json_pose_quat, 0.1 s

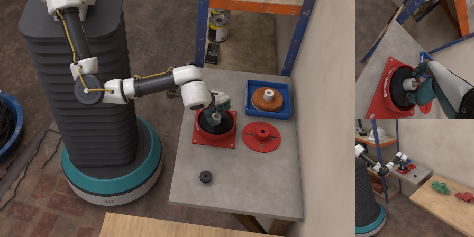R 489 -388 923, 27 -10 -96, 47 88 4, 48, tips 15 15 124, 25 79 125, 6 77 125, -10 42 58, -22 41 53. Base. Camera 319 -1198 1884, 3 64 -77, 100 -3 1
{"arm": {"position": [0.489, -0.388, 0.923], "rotation": [0.142, 0.245, 0.959, -0.014], "gripper": 0.048, "thumb": [0.015, 0.015, 0.124], "index": [0.025, 0.079, 0.125], "middle": [0.006, 0.077, 0.125], "ring": [-0.010, 0.042, 0.058], "little": [-0.022, 0.041, 0.053]}, "base": [0.000, 0.000, 0.000]}

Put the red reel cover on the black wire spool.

{"arm": {"position": [0.489, -0.388, 0.952], "rotation": [0.142, 0.245, 0.959, -0.015], "gripper": 0.063, "thumb": [0.015, 0.007, 0.124], "index": [0.025, 0.086, 0.125], "middle": [0.006, 0.086, 0.125], "ring": [-0.010, 0.040, 0.064], "little": [-0.021, 0.040, 0.057]}}
